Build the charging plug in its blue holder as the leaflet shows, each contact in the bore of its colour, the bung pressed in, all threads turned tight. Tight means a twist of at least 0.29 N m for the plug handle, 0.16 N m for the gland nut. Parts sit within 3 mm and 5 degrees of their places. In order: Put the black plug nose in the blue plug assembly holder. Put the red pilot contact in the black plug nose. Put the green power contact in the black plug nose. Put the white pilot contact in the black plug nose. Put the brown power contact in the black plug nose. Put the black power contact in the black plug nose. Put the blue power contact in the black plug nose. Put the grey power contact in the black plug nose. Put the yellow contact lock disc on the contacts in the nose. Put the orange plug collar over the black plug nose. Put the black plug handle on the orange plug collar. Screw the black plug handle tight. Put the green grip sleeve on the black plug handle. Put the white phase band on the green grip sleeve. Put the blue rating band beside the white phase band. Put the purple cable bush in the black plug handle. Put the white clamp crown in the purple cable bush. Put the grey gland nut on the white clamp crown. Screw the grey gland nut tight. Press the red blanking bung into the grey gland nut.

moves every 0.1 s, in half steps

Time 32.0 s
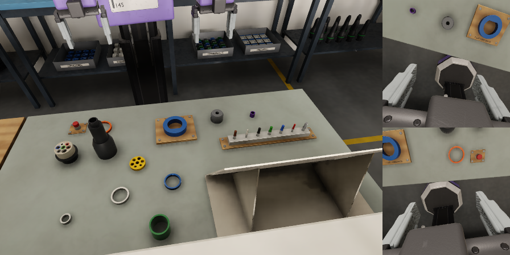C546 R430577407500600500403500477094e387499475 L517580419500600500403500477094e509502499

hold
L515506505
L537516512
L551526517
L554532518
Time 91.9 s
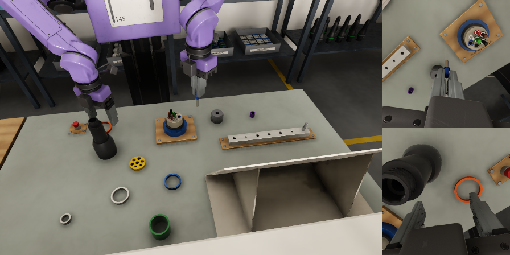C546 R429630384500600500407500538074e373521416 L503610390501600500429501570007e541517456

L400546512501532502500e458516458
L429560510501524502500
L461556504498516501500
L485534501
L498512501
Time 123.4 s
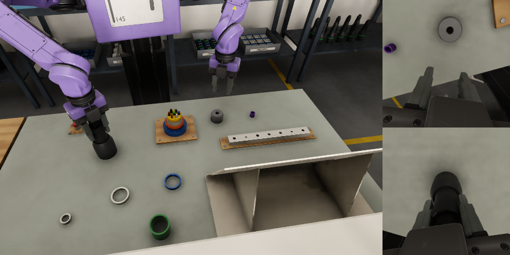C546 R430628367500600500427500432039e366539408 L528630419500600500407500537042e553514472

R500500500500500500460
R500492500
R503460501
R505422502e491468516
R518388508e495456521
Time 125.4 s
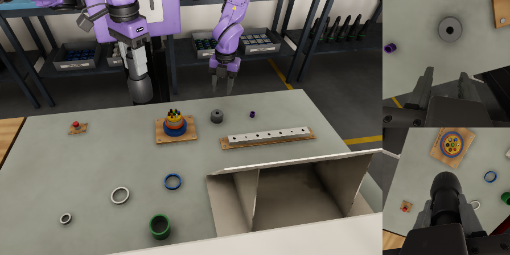C546 R465582382500600501579500439039e385533407 L528630419500600500407500537042e553514472

R535496514500376500500e530540484
R535498514499376498500e530542484
R534500515499376498500e531546486
R534502515499376498500e536544488
R534504515500376500500e540548491
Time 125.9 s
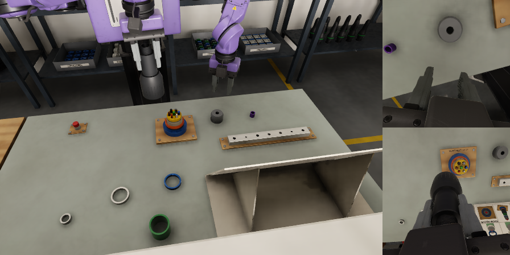C546 R473582385500600500594500533039e392543404 L528630419500600500407500537042e553514472

R534506517500378500500e540548493
R534510515500378500500e541552495
R534512515499376498500e542554497
R534518515499376498500
R531524514499376498500e533546502
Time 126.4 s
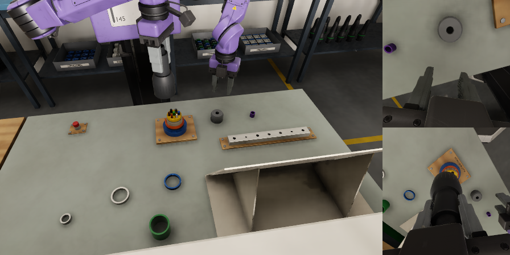C546 R481585389500600500524500597039e402555403 L528630419500600500407500537042e553514472

R527532513500378500500e534548504
R523538510500380500500e531562508
R515554507500398500500
R508570503500420500500
R501582502500454500500
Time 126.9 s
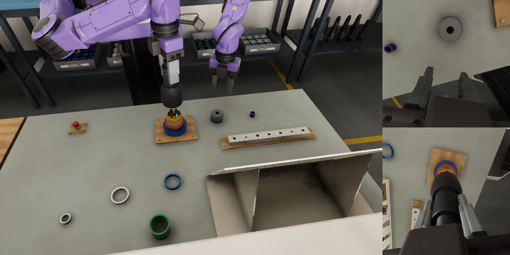C546 R485597390500600500446500584039e408570404 L529630419500600500407500537042e553514471

R501580502
R501554502
R501524502e503528507
Re501512504
hold
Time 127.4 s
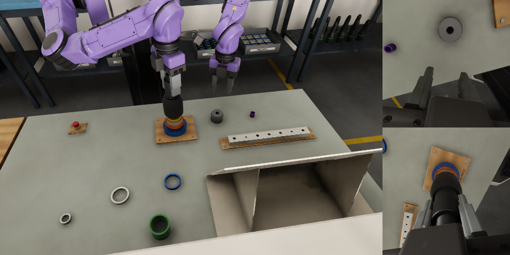C546 R486606391500600501443500582039e408581406 L529630419500600500407500537042e553514472

hold
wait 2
R500502500
R500506500
R501510502
R501512502
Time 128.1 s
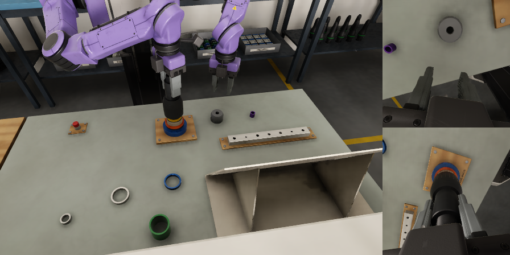C546 R486607391500600500443500582039e408581407 L528630419500600500407500537042e553514472

R501514502
R500514500
R500512500
R500512500
R500512500
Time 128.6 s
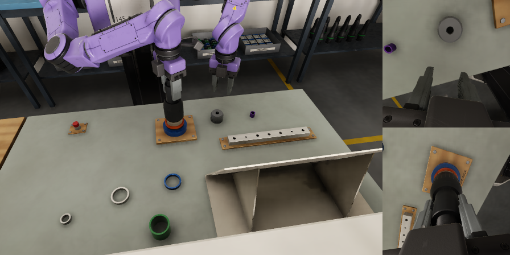C546 R486611391500600501443500582039e408584407 L528630419500600500407500537042e553514472

R500512500
R500512500
R500512500
R498512501
R498510501
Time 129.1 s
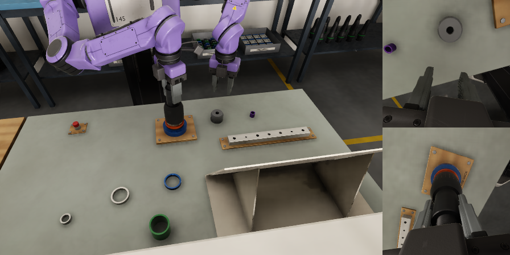C546 R486614391500600501443500582039e408586408 L528630419500600500407500537042e553514472

hold
hold
R500500500500506500500
R500500500500544500500e494492496
R500502500500586500500
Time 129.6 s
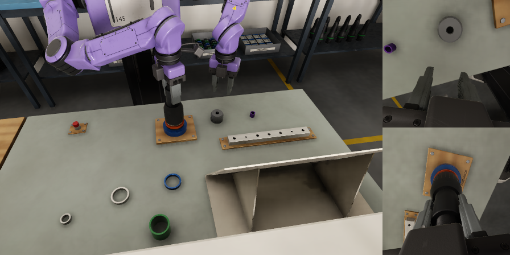C546 R486614391500600500456500590039e408586408 L528630419500600500407500537042e553514472

R500502500500614500500e489470487
R500502500500622500500
R500502500500624500500e489466487
R500502500500626500500
R500502500500624500500e492468490
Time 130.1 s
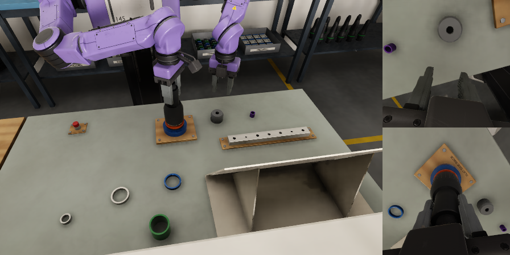C546 R486614391500600500550500586039e405578405 L528630419500600500407500537042e553514471

R500502500500624500500
R500502500500624500500e495470493
R500502500500626500500
R500502500500624500500e498464494
R500502500500624500500e494466496
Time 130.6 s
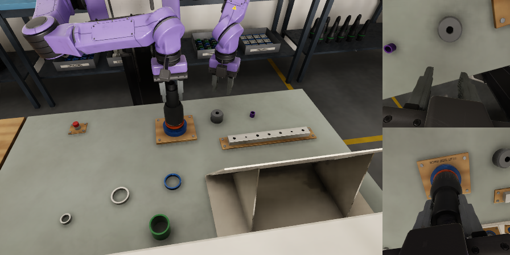C546 R485614391500600500600500505039e403569403 L528630419500600500407500537042e553514472

R502502499502624499500
R502502499502626499500e495464498
R503502501500626500500
R501502502500624500500e500464500
R500502500500624500500
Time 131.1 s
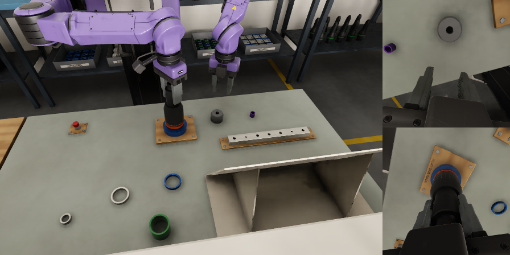C546 R485614391500600500559500419039e403560403 L528630419500600500407500537042e553514472

R500502500502624499500e501466502
R502502499500624500500e501466504
R503502501500624500500
R502502499500624500500e507464506
R500502500499624498500
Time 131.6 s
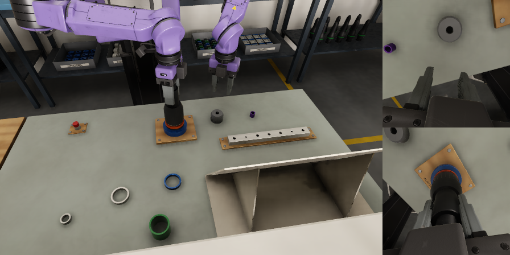C546 R486615391500600500464500407039e403551404 L528630419500600500407500537042e553514471

R502502499499624498500e503466507
R502502499500626500500
R502502499500626500500e511464511
R500502500500624500500
R500502500499624498500e509462514
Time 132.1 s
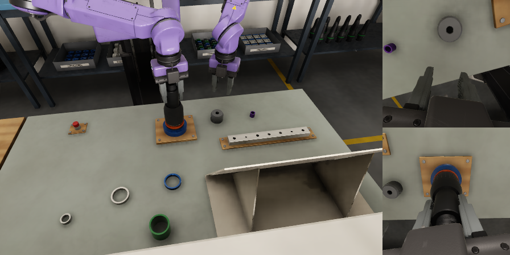C546 R485615391500600500402500480039e405542406 L528630419500600500407500537042e553514471

R502502499500624500500
R502502499500624500500e516462520
R502502499500624500500
R500502500500624500500e517464521
R501502502500624500500
